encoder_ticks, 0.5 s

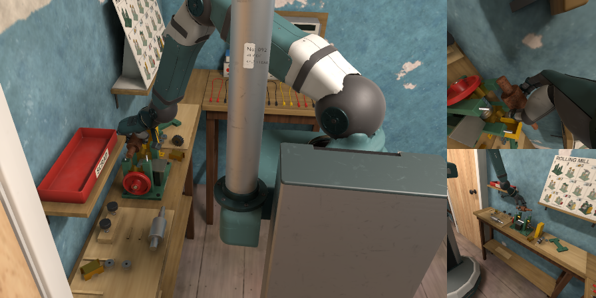R joints -55 63 94 -27 -42, 442 528 198, 52 4 -85, 4 100 7, 36, tips 17 22 124, 25 72 125, 8 73 125. Torso joints 935. Base. Camera -538 160 890, 81 7 -58, 11 -99 2
1421,2769,3112,1738,1567,36,17,22,124,25,72,125,8,73,125,935,0,0,2048

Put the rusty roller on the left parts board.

1375,2850,3206,1353,1629,21,20,64,106,22,49,118,6,50,116,936,0,0,2048
